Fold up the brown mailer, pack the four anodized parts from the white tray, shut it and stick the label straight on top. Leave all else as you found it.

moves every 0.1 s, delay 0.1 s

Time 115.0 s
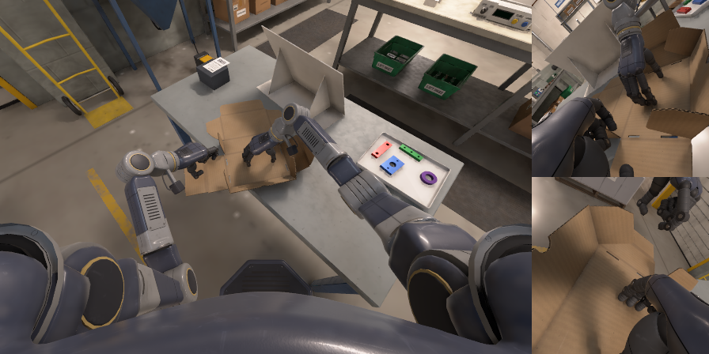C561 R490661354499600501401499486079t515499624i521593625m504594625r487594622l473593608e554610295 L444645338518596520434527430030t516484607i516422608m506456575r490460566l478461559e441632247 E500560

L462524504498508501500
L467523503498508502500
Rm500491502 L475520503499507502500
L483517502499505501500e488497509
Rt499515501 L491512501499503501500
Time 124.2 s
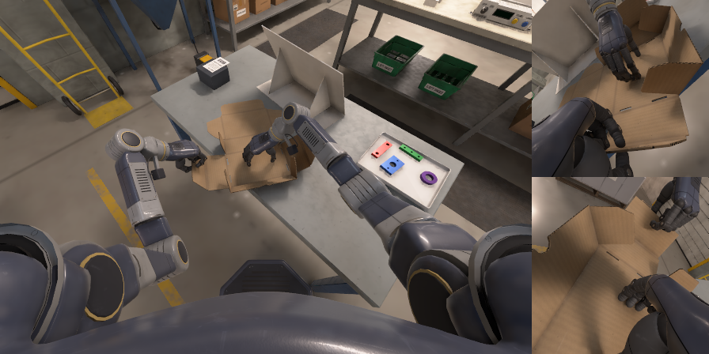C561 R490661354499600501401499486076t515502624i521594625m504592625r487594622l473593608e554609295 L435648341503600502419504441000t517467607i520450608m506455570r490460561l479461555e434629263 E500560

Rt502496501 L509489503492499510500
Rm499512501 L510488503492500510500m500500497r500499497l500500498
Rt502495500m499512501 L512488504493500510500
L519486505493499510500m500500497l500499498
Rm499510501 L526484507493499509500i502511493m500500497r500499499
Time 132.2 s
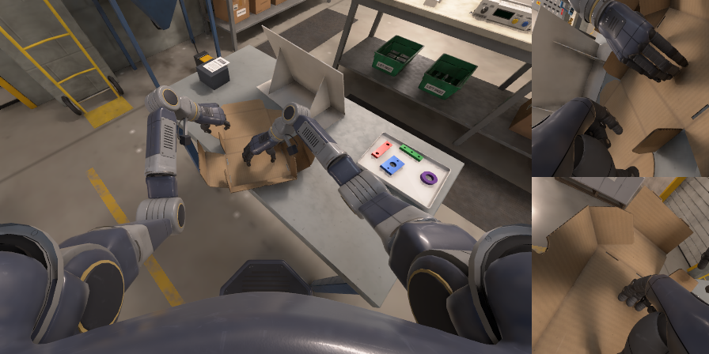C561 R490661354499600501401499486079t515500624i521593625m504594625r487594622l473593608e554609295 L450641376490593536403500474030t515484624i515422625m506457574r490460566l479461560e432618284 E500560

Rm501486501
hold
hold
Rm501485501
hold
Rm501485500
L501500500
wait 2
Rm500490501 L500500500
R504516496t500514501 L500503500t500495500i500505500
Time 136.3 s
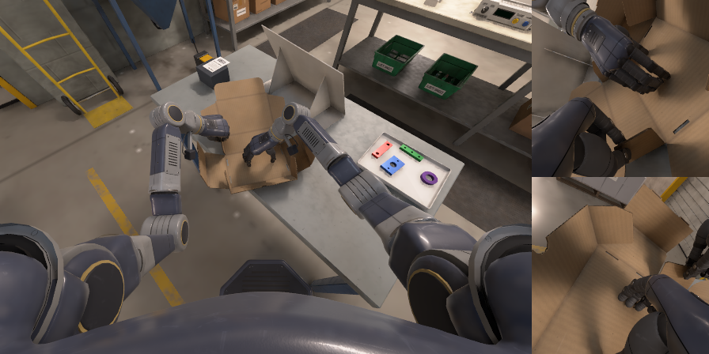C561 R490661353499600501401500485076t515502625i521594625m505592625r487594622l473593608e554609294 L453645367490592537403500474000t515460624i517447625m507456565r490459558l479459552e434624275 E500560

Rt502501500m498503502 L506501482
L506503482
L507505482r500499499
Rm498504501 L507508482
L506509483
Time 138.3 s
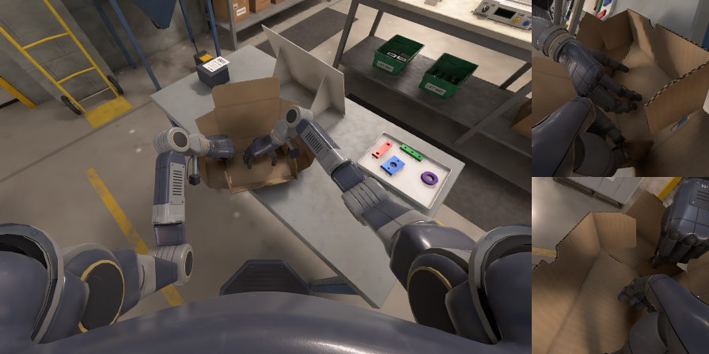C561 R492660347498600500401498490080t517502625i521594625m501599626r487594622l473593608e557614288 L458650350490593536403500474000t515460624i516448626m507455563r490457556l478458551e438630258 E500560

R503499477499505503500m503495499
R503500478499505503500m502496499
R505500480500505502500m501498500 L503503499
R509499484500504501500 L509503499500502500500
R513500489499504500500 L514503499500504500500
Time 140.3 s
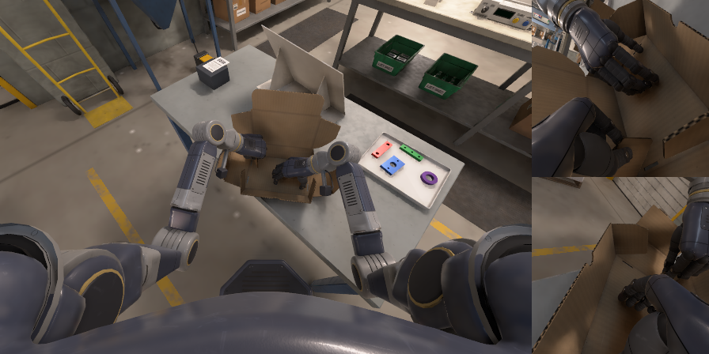C561 R516659328493600501403493524078t515501624i521593625m504594625r487594622l473593608e559630252 L486650351500593538400500501000t516460624i516447626m507455563r490457556l478458551e440628267 E500560

hold
hold
R501500499
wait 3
Rt500497500i500503500m500503500r500502500l500504498 L497504498499502500500
R500498498501501500500 L494504498499503500500
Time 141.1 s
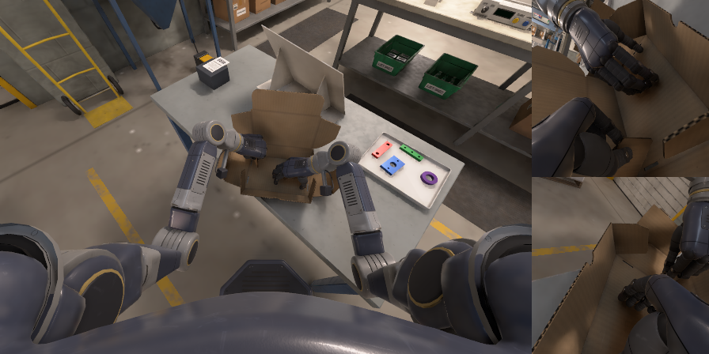C561 R516659328493600501403493524078t515500624i521594625m504594626r487594622l473593608e559630252 L486650351501593538400500502000t516460624i516447626m507455563r490457556l478458551e440628267 E500560

R499488496501508500500 L492503499500503500500t501480491i504523489
R498478493501514501500 L492503499500503500500
R496476490501517501500 L492504499499504500500
R496480489500517501500 L491504499499504500500
R496484488500517501500 L491504500499503501500
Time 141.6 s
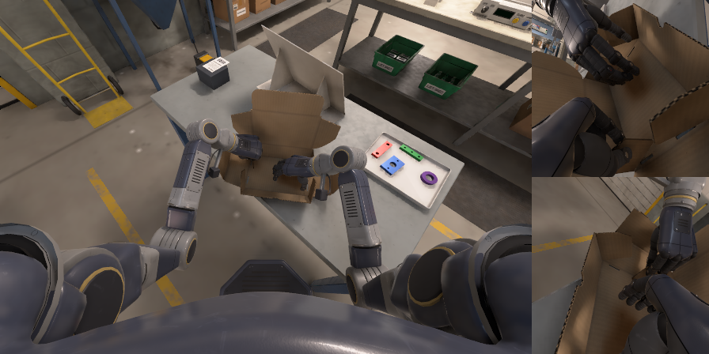C561 R515651325493600504411492544084t515498624i521596625m504596625r487596622l473594607e555632246 L482650350503593538400500508000t516459624i517447626m507455563r490457556l478458551e439628267 E500560

R495486487501517500500 L492504500499503501500
R495488487501517500500
R495490488501517501500
R495492488501517501500
R496493488501518501500
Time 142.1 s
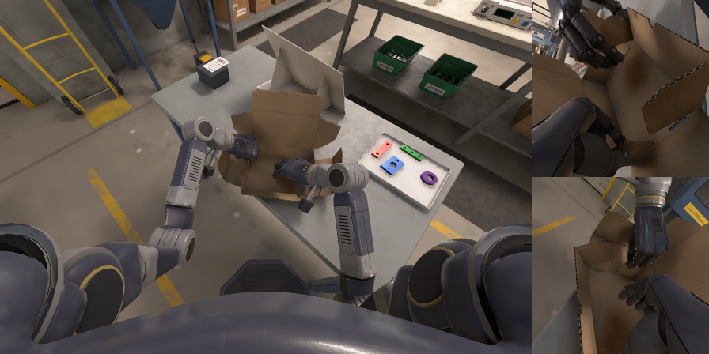C561 R513644319493599508430489570084t515498624i521596625m504596625r487596622l473594607e546632233 L480650350504593537401500511000t515460624i518448626m507455563r490457556l478458551e438627268 E500560

R496495490501518500500e481493473
R495498491501517500500
R496501493501517501500
R497504494500517501500 Lt503480491
R498508497501517501500
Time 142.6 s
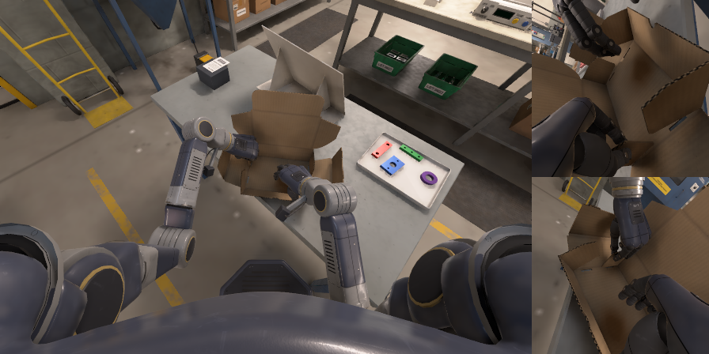C561 R511643314495599511457488589084t515498624i521596625m504596625r487596622l473594607e536628218 L480650350504593537401500511000t515460624i518448626m507455563r490457556l478458551e438627268 E500560

R498513501501516500500
R499516504501513500500
R500516507501509500500
R501510509500505500500
R502503510
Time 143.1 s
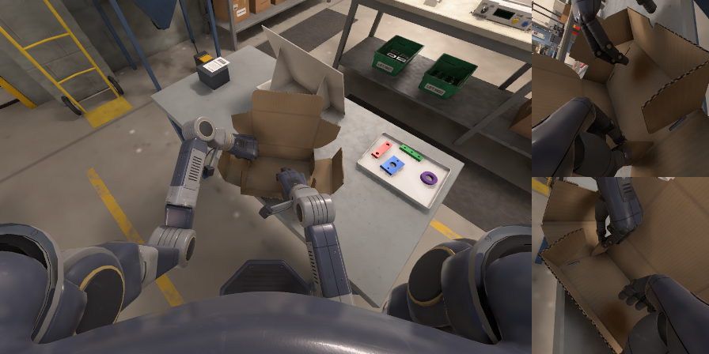C561 R510650316497599513479486597084t515498624i521596625m504596625r487596622l473594607e531624211 L480650351504593537401500511000t515460624i518448626m507455563r490457556l478458551e438627268 E500560

R501501507496500500500
R500502504492500499500 Lt504479492
R500502504490500498500
R500502504490500498500
R500502503490500498500
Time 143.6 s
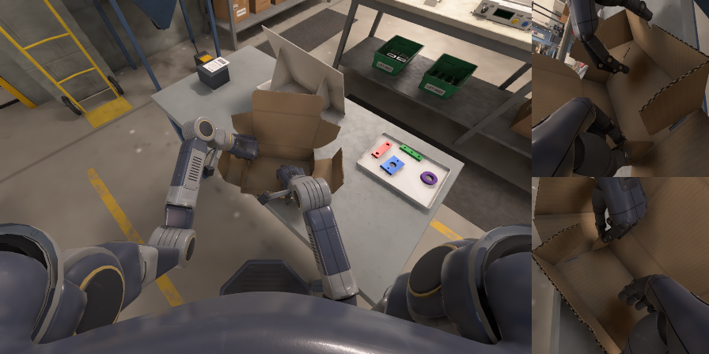C561 R510651319500600502480498598084t515497624i521596625m504596625r487596622l473594607e538630223 L480650351504593537401500511000t515460624i518448626m507455563r490457556l478458551e438627268 E500560

R501502502490499498500
R502503502489499498500
R501503503489500498500e541493552
R500502503490500498500
R500502503490500498500
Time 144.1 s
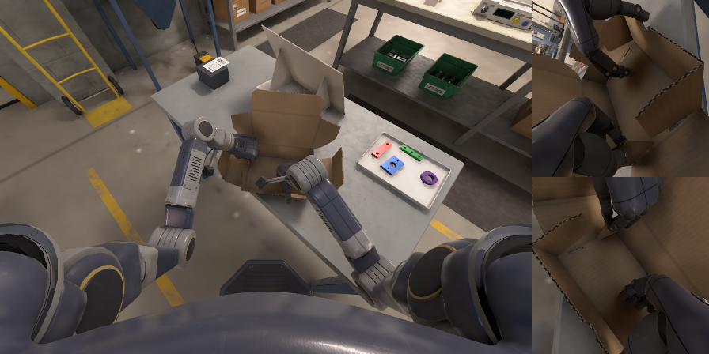C561 R511653320504598482480518596084t515497624i521596625m504596625r487596622l473594607e560631249 L480650350504593537401500511000t516460624i518448626m507455563r490457556l478458551e438627268 E500560

R499502502490500498500 L499503499
R499502502490500498500t500501501
R500502502490500498500
R501502501490500498500
R501502501490500498500
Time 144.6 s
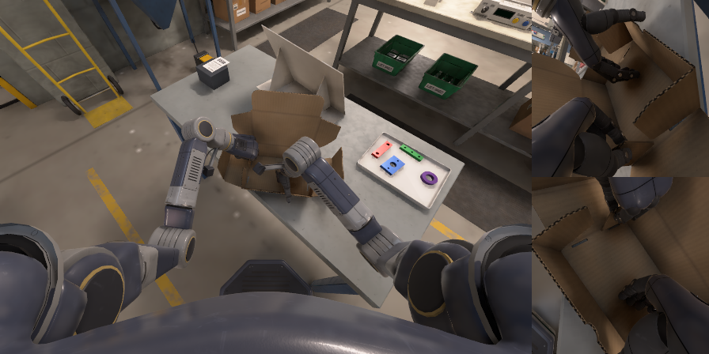C561 R511654320508592462481539590086t515496625i521596625m504596625r487596622l473594607e565625267 L480650350504593537401500511000t516460624i518448626m507455563r490457556l478458551e438627268 E500560

R500502501491500498500
R498503501494500499500t500503500
hold
R498502499t501502501i500499500r500498500l499501500 Lt505479491i503522489
Rt501507502i500497501m500498500r500495500l499499501
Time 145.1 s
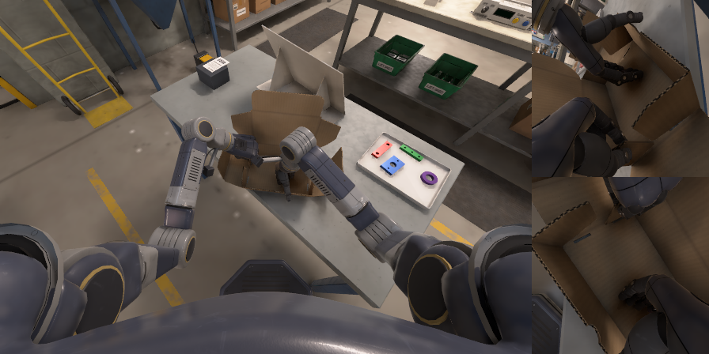C561 R511655321510588454482547586085t514496624i521596626m504596625r487596622l473594607e565623272 L480650350504593538401500511000t516460624i518448626m507455563r490457556l478458551e438627268 E500560

Rt501512502i500495501m500497500
Rt501508501i500497500m500499500
hold
R500501500t501497500m500496500r500497500l500496501 L499503500500500500500
R501499499502500500500i500497500r500496500 L499503499503500500500
R501498498t501499500m500495500r500496500 L499503499506500499500
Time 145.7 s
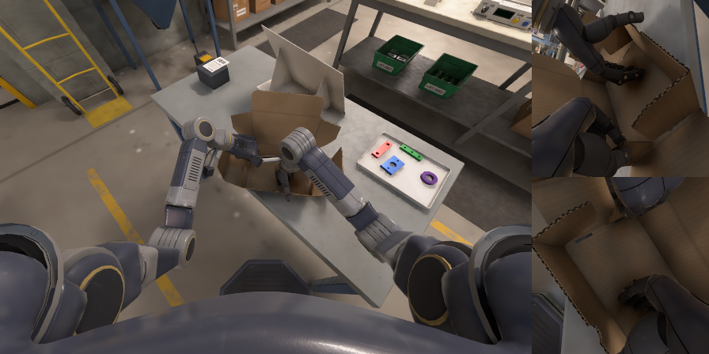C561 R510655321510588453482548586082t514496625i521592626m504594625r487591622l472591608e564623272 L480650350504593538401500511000t516460624i517448625m507455563r490457556l478458551e438627268 E500560

R500503499500500500500t501500500i500497500m500495500 L500504498507500499500
R500508502498500500500i500497500 L499504498507500500500
R499507504497500500500t500501500i500502500m499500500r500499500l500499500 L499503499507500500500
R499505504496500499500t500511502i500501500m500499500r500497500l500498500 L500503499507500499500
R500505504494500498500t500513503i500502500 L500503499507500499500
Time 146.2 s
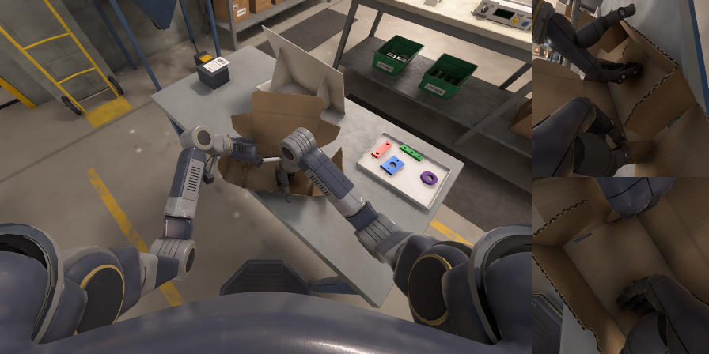C561 R510656321509588453482548586082t515489623i521585626m504587625r488587622l472588609e564623273 L480651350506587549401500511000t516460624i517448625m507455563r490457556l478458551e438630261 E500560

R500505505493500498500 L499503499507499500500
R499506506492500498500 L499503499507499500500
R499506506492500498500 L500503499506500499500
R499505504 L500503499504500500500
hold
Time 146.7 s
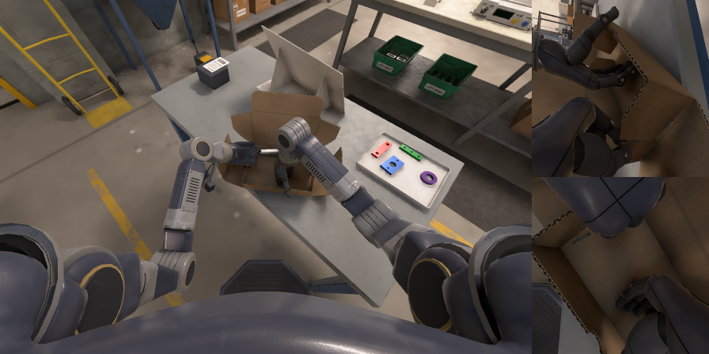C561 R510656324512581442483559579077t512489623i521581626m504583625r488584622l472587609e563619281 L480651350507580560401500511000t515460624i517448625m507455563r490457556l478458551e439631255 E500560

hold
R501505494508501501500
R502504489514501502500e509514471
L500503500500501500500
R500504498501500500500
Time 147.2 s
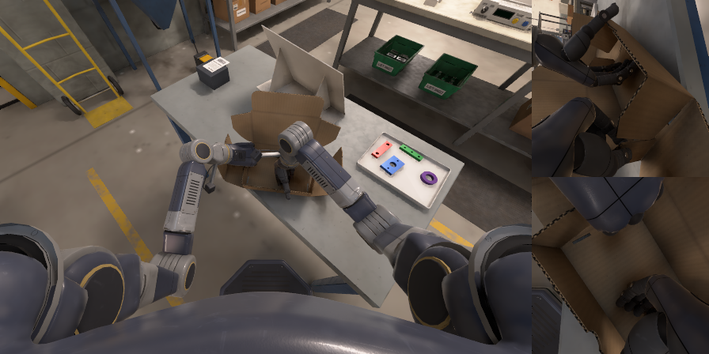C561 R510656322510586450482551584080t515489623i521584626m504585625r488584622l472587609e564622275 L480651350506579561401500511000t515460624i517448625m507455563r490457556l478458551e439631254 E500560

R499505502497500499500
R499505504496500499500
R499505504495500499500
R499505504495500499500
R499506505495500498500
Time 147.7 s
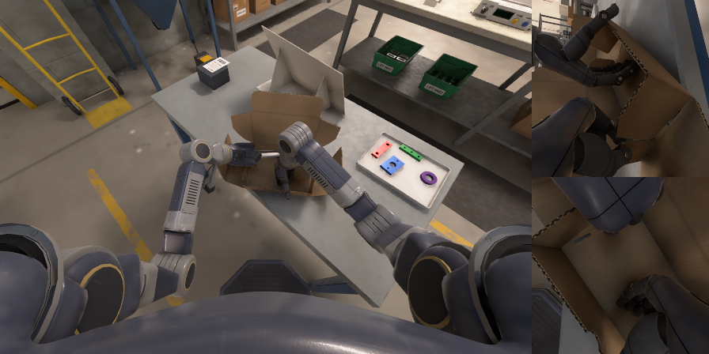C561 R510656323511584447483554582079t514490623i521583626m504585625r488584622l472587609e564620278 L480651350507579562401500511000t515460624i517448625m507455563r490457556l478458551e439631254 E500560

R499506505495500498500
R499505503496501499500
hold
hold
hold
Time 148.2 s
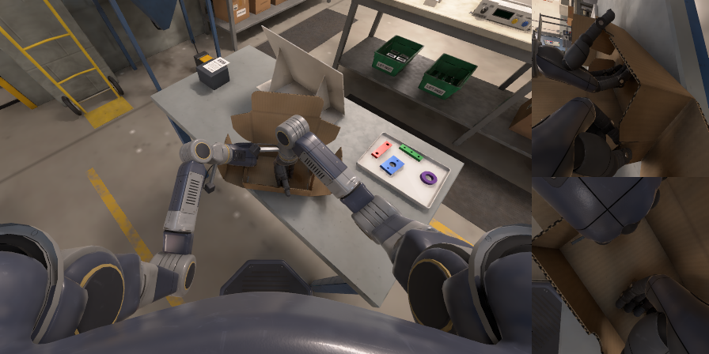C561 R510656324512580441484561578077t512490623i521580626m504582625r488584622l472587609e563618282 L480651350507579561401500511000t515460624i517448625m507455563r490457556l478458551e439631254 E500560

R501505494508500501500
R502504489514500502500
Lt506479491i503521490
R500504498
R500505502498500499500
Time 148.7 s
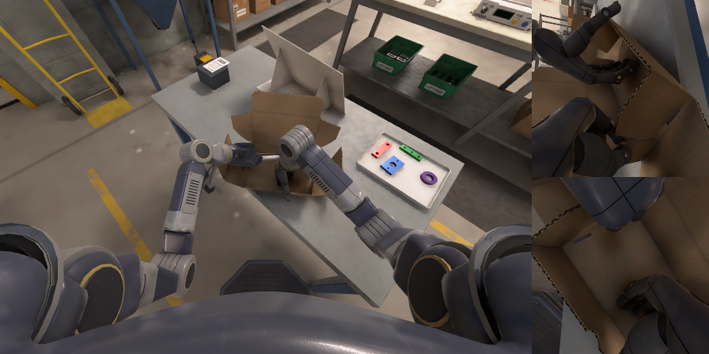C561 R510656322510587451483550585080t516490623i521585626m504586625r488584622l472587609e565622275 L480651350507579562401500511000t516460624i517448625m507455563r490457556l478458551e439631254 E500560

R500505504496500499500
R500505504495500499500
R499506505495500499500
R499506505494500499500
R499506505495500499500
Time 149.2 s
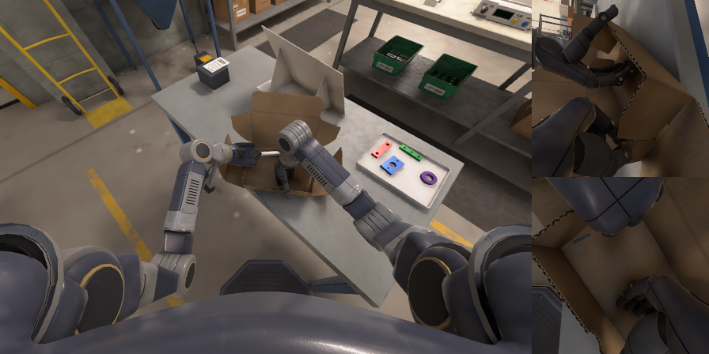C561 R510656324511583445483556581079t514489623i521582626m504584625r488584622l472587609e563620279 L480651350507578562401500511000t516460624i518448625m507455563r490457556l478458551e439631254 E500560

R499505503497501499500
hold
R500505501
hold
hold
R501502501505500500500
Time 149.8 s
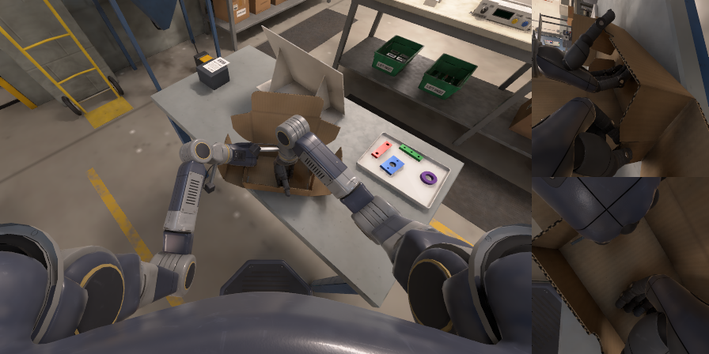C561 R510656324512580441484560578077t513490623i521580626m504582625r488584622l472587609e563618282 L480651350507578562401500511000t516460624i518448625m507455563r490457556l478458551e439631254 E500560

R502499502511500501500
R502497502513500502500
R502496501513500503500m500501500
R502496501513500503500
R502495501513500503500t500511502i500498500m500499500r500499500l500499500e506508481
